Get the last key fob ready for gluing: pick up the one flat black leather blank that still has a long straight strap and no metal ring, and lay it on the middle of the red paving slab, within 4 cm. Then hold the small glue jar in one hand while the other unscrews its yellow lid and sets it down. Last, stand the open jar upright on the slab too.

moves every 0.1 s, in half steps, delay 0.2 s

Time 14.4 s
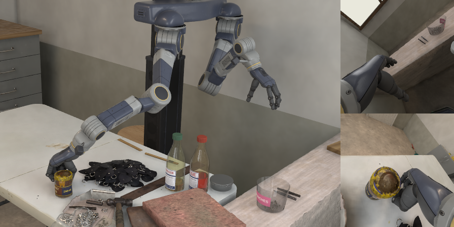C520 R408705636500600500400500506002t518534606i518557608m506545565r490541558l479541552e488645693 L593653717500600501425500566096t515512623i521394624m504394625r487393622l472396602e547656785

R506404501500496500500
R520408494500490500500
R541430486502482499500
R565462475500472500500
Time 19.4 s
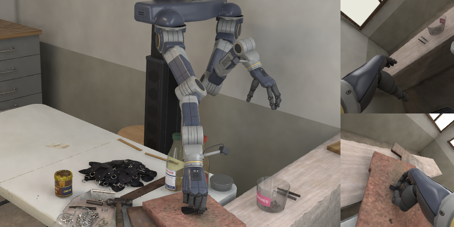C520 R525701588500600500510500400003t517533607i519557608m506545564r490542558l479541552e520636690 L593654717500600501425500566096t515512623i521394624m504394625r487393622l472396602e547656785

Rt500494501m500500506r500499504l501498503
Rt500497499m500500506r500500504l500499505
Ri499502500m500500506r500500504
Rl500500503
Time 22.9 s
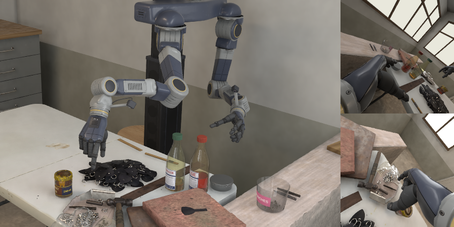C520 R441672614501600500480500402053t515500624i515593625m506544574r490540566l479539560e501636687 L553680704421524443443507582096t515512623i521394624m504394625r487393622l472396602e562677831

R414496529500508500500e443478496 L471522492477504524500
R434498523500506500500 L477514493482502516500
R459498517500504500500 L483508496488502510500
R482496509
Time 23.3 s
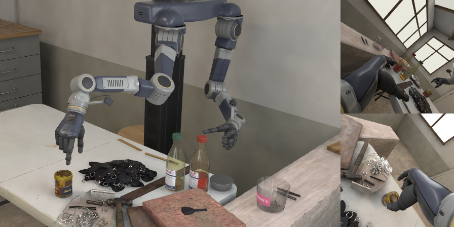C520 R421672620501600500474500403053t515500624i515593625m506544574r490540566l479539560e489633686 L546685702417500445445511583096t515512623i521394624m504394625r487393622l472396602e557676826

R495496503499502503500
hold
R502498503500500500500
hold
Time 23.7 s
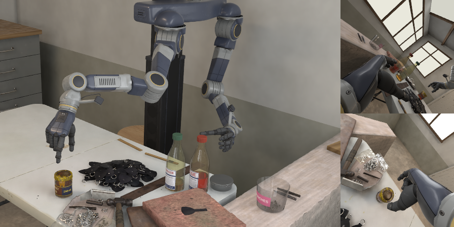C520 R415672621500600500472500404053t515500624i515593625m506544574r490540566l479539560e485632686 L544686701417493445445513583096t515512623i521394624m504394625r487393622l472396602e555675823

hold
R499498503
hold
L500498504
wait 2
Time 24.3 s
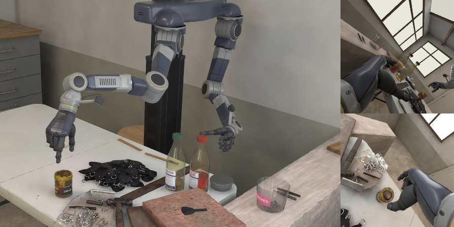C520 R416672621500600500472500404053t515500624i515593625m506544574r490540566l479539560e485632686 L544686701416493445445512583096t515512623i521394624m504394625r487393622l472396602e555675823

L499498503
hold
Re494506506
Re487520513
Re480530520
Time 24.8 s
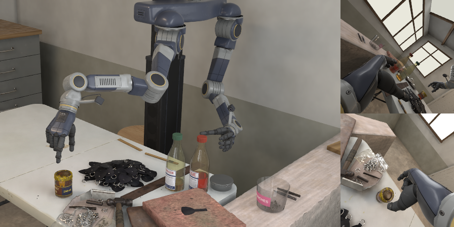C520 R416672621500600500472500404053t515500624i515593625m506544574r490540566l479539560e485632686 L544686701416493445445512583096t515512623i521394624m504394625r487393622l472396602e555675823

Re476532522
Re475530523
Re473528524
Re471524525
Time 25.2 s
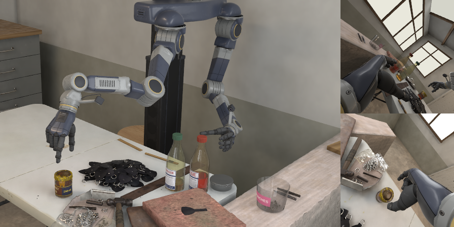C520 R416672621500600500472500404053t515500624i515593625m506544574r490540566l479539560e481637690 L544686701417493445445512583096t515512623i521394624m504394625r487393622l472396602e555675823

Re471520525
Re471518525
Re469516527
Re468512525
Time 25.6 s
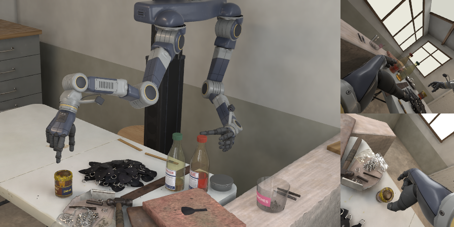C520 R416672621500600500472500404053t515500624i515593625m506544574r490540566l479539560e476643695 L544686701416493445445513583096t515512623i521394624m504394625r487393622l472396602e555675823

Re473508522
hold
hold
hold
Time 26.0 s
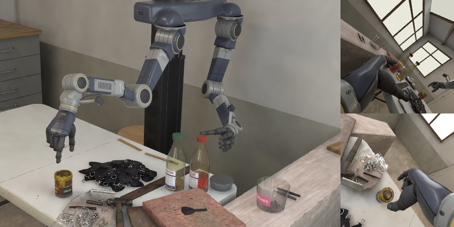C520 R416672621500600500472500404053t515500624i515593625m506544574r490540566l479539560e469646701 L544686701416493445445513583096t515512623i521394624m504394625r487393622l472396602e555675823

hold
Rt500497500i502504500m500500509
Rt500493500i505508500m499510531
Rt500490499i506511499m499538547
Rt500491499i507508499m500554541
Rt500494499m501546521
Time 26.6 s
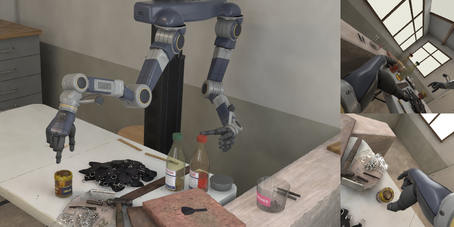C520 R416672621500600500472500404058t515497624i517597625m506544586r490540566l479539560e469646701 L544686701417493445445512583096t515512623i521394624m504394625r487393622l472396602e555675823

Rm501528503
Rm501515499
hold
R499502503t500507501i500493501m500495500
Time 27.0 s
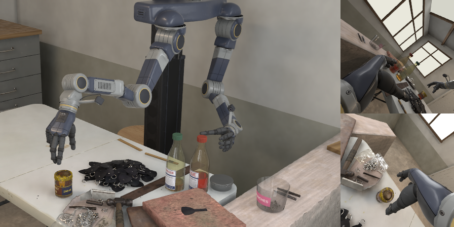C520 R416672621500600500472500404096t515488623i524605624m506598626r490540566l479539560e469646701 L544686701416493445445512583096t515512623i521394624m504394625r487393622l472396602e555675823

R499510503t500511501m500488500
R499526506t500508501i500493501
R497544507t500506500i500495500m500495500
R496554505i500495500
